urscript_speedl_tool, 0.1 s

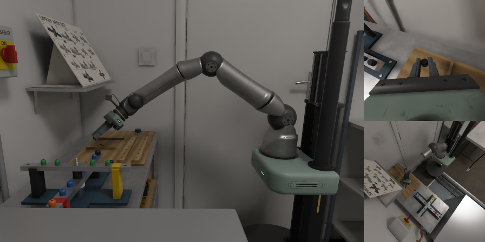R -356 305 1036, -70 61 -36, -47 -1 88, 18. Base. Camera 403, 0 23 97, 100 -1 0

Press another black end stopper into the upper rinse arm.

speedl(in_tool([0.047, -0.268, -0.023, 0.47, -0.03, -0.31]), a=5)
rq_move(254)
set_base([0.000, 0.000, 0.00])
